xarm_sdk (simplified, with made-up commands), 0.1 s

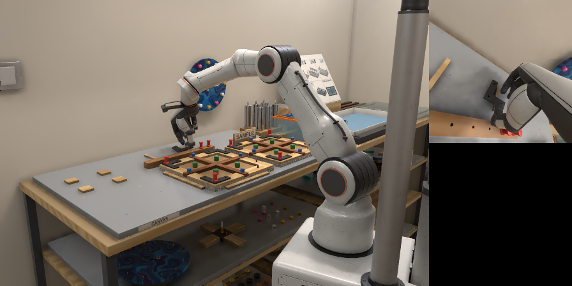R 750 -313 878, -13 -15 -98, 84 -55 -2, 16, tips 24 40 155, 24 93 156, 9 61 105, -14 57 94, -30 55 85. Base. Camera -116 979 1312, 48 -84 -26, -87 -49 -1
arm.set_servo_cartesian([750.2, -313.0, 878.5, -178.6, 11.3, 57.0])
arm.set_gripper_position(100)
arm.move_thumb(24.0, 40.1, 154.6)
arm.move_index(24.3, 93.5, 156.4)
arm.move_middle(8.6, 61.4, 105.4)
arm.move_ring(-14.1, 56.6, 94.1)
arm.move_little(-30.2, 55.4, 84.5)
base.move(0.0, 0.0, 0.0)

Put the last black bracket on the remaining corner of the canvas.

arm.set_servo_cartesian([749.5, -312.2, 878.4, -178.6, 11.3, 57.0])
arm.move_thumb(23.7, 39.7, 154.5)
arm.move_index(24.2, 92.9, 156.2)
arm.move_middle(8.6, 61.6, 105.7)
arm.move_ring(-14.2, 56.7, 94.1)
arm.move_little(-30.6, 55.6, 84.3)
